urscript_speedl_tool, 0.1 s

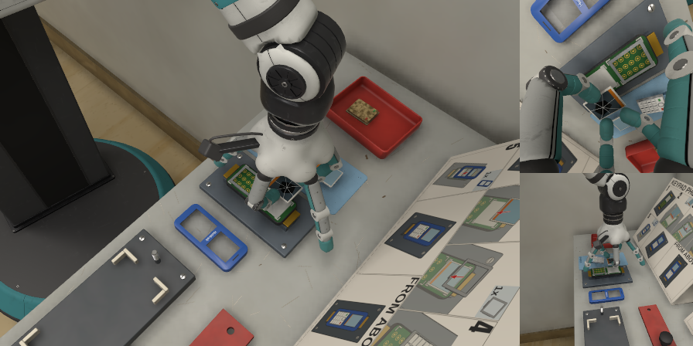R 49 604 350, 0 100 0, 67 0 75, 34, tips 0 -25 132, 95 -31 142, 14 21 132, -14 20 132, -97 -31 142. Camera 658, 2 85 52, 100 -2 0

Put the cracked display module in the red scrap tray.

speedl(in_tool([-0.028, 0.205, -0.013, 0.00, 0.00, 0.00]), a=5)
rq_move(204)
set_thumb([0.000, 0.000, 0.000])
set_index([0.015, -0.004, -0.008])
set_middle([0.000, 0.000, 0.000])
set_ring([-0.011, 0.005, 0.006])
set_little([-0.012, -0.001, -0.009])
